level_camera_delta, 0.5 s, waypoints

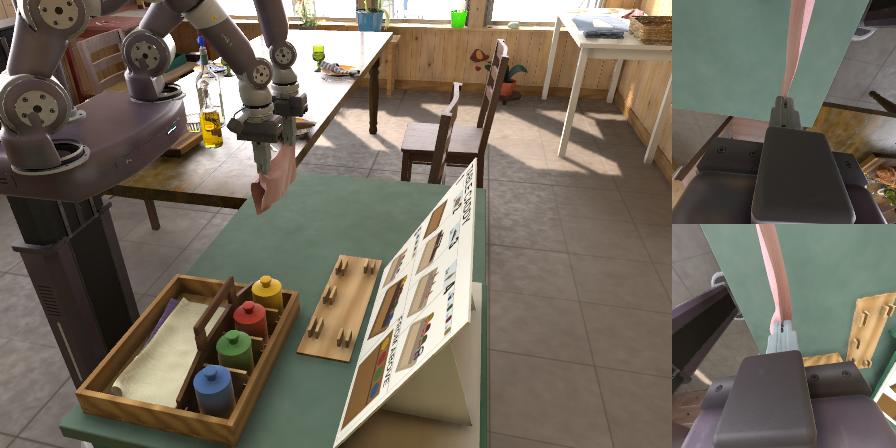R -180 501 1085, 0 100 0, 96 0 -27, 2. L -132 503 1257, 1 100 0, -97 1 25, 2. Base. Camera 1538, -1 52 85, 100 2 0

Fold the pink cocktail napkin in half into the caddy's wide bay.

R489497456500500500498 L488497456500500500498
